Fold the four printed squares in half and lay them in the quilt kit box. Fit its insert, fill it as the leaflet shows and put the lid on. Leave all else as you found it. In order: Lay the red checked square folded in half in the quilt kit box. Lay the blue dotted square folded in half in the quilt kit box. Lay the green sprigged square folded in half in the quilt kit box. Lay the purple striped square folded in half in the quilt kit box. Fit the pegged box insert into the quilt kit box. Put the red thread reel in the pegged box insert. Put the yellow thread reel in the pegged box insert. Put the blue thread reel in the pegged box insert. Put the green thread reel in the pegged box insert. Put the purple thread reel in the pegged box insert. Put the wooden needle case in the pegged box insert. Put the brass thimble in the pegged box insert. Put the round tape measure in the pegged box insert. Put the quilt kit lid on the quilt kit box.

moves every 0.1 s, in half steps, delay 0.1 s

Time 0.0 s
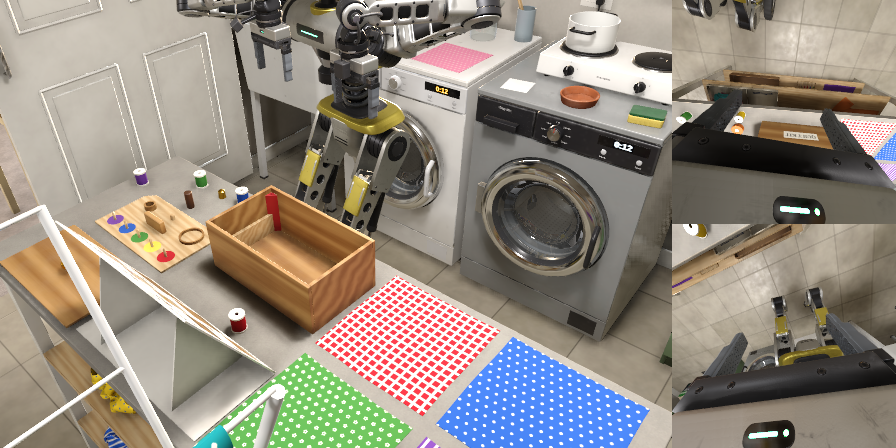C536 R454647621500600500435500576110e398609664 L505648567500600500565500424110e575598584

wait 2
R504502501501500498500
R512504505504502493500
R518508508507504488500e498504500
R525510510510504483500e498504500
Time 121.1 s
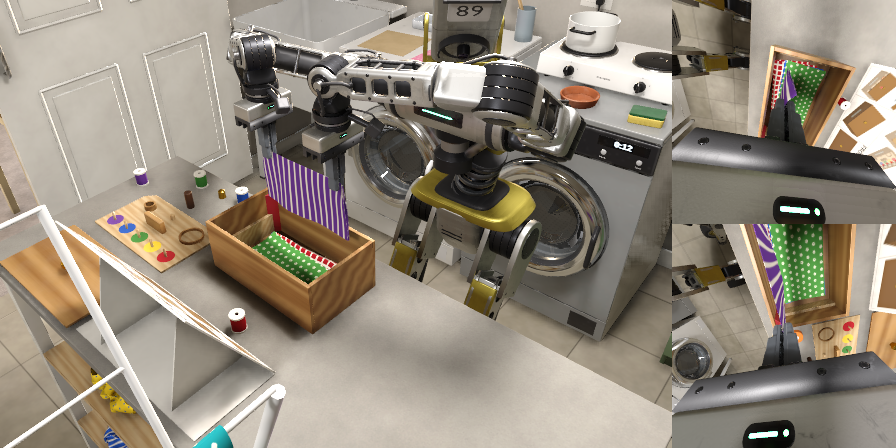C536 R459652521500600500431500428002e444618587 L494651487500600500431500428002e559591455

R503552503 L502554501e494514493
R503552503 L503554503
R503552503 L503554503
R503554503 L505554503
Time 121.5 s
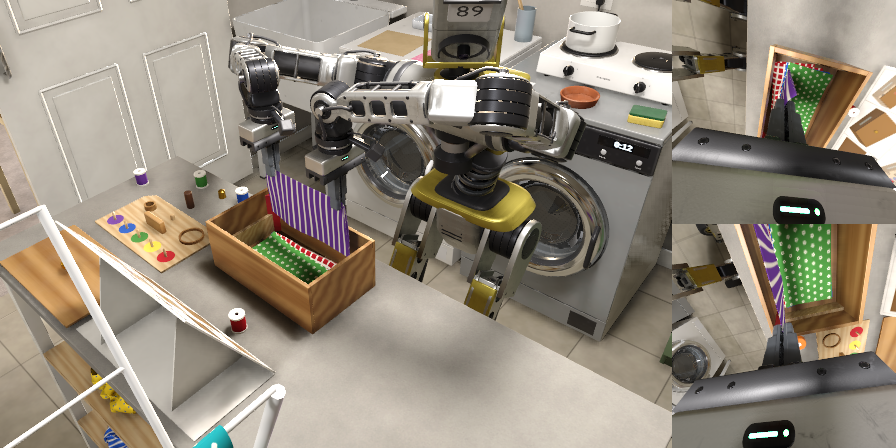C536 R460663521500600500431500428002e443622589 L495663488500600500431500428002e557595454

R503552503 L502552501
R500546500 L500546498
R495540495 L497540497e492512500
R492532492 L492532492
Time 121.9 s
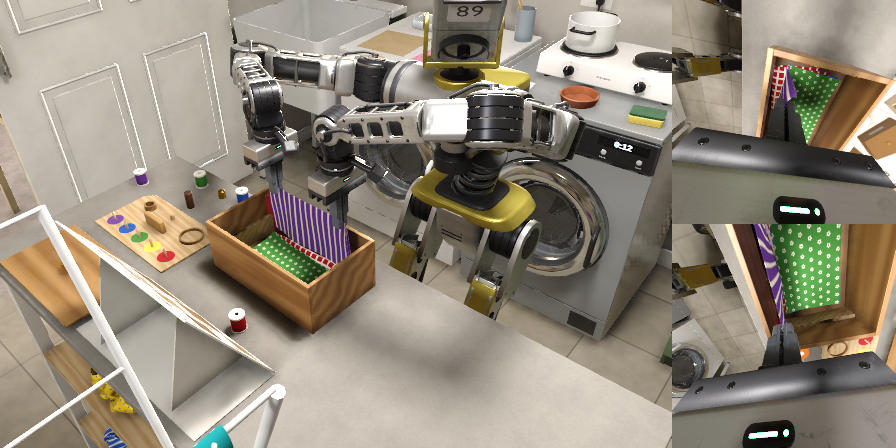C536 R460674521500600500431500428002e443627591 L495674488500600500431500428002e555600452

R489524488 L488524486
R486522485 L486522485
R483520484 L485522483
R483520484e498500490 L485520483
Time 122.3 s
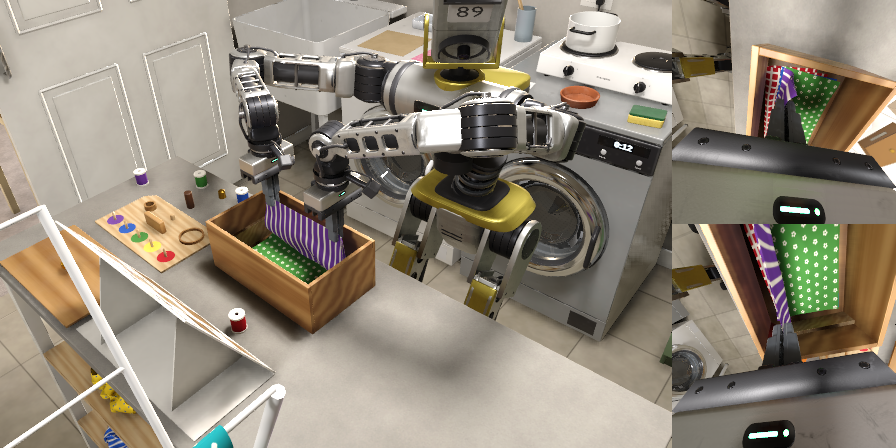C536 R458680519500600500431500428002e442629589 L492680485500600500431500428002e553603452

R486522485e499498486 L483520484
R483520484 L483520484
R483520484 L483522484
R483520484 L485520483
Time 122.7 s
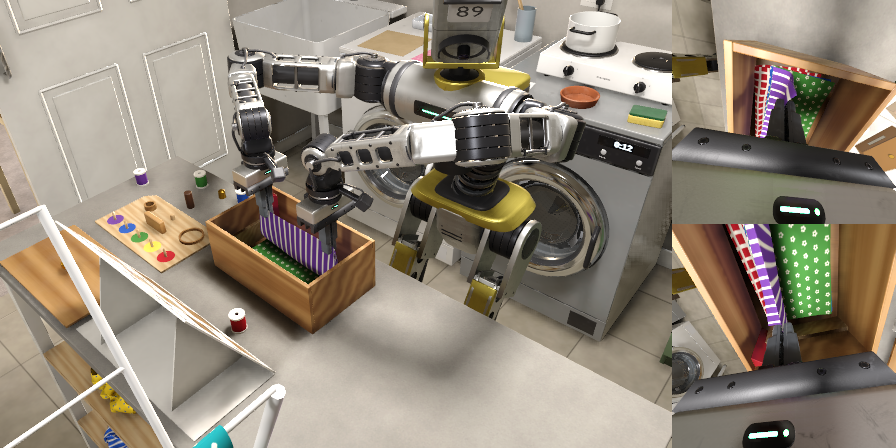C536 R454684515500600500431500428002e442630586 L489684482500600500431500428002e551607452

R483520484500500500500 L485520483
R483520484 L483520484
R483520484 L483522484
R484520485 L486520485
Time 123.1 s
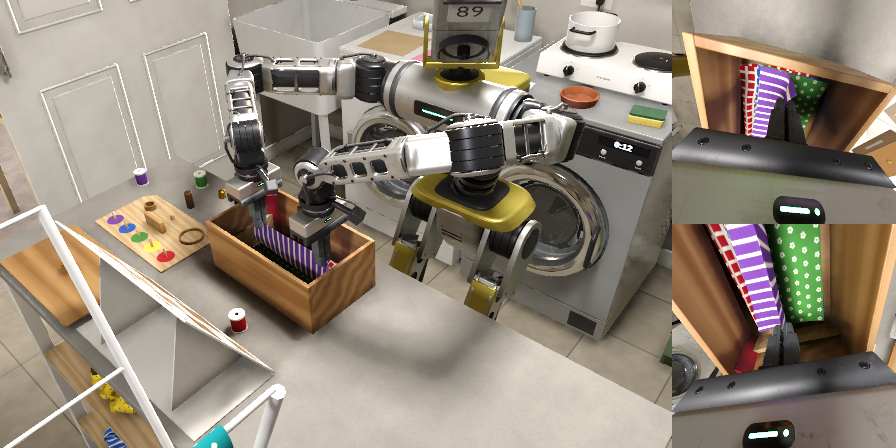C536 R450689511500600500431500428002e441631583 L485689478500600500431500428002e549611451

R486520487 L486518485
R486518487 L486518485e493510504
R486518487 L488518486
R486520487 L488518486
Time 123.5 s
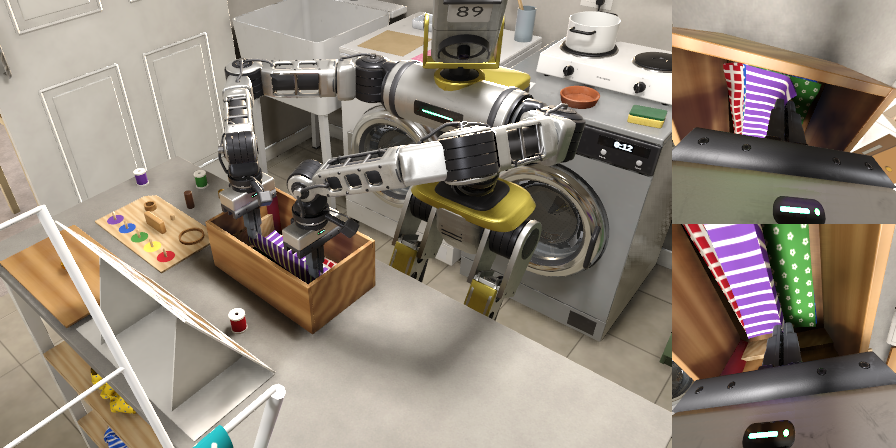C536 R447693508500600500431500428002e441633580 L482693474500600500431500428002e547615452

R488520486 L488520484
R488516486 L488518486
R489514488 L489516488
R493510496
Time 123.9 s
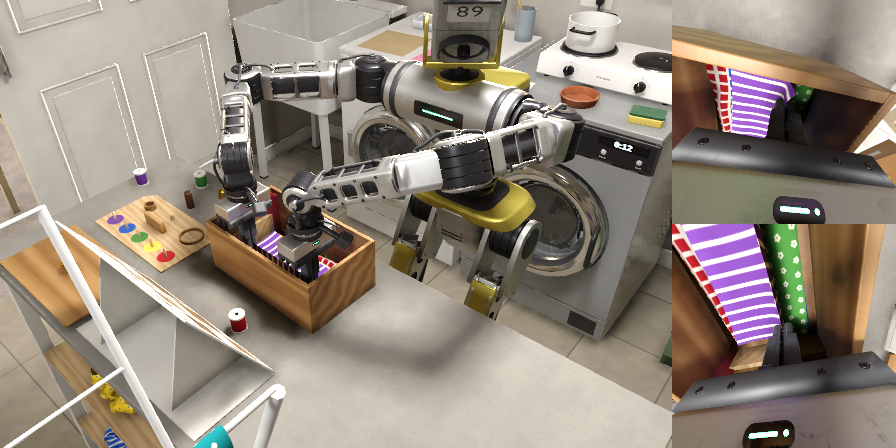C536 R445697505500600500431500428002e441635577 L480697472500600500431500428002e545618452

hold
L500500500
hold
R500498498500500500514 L500500500500500500514
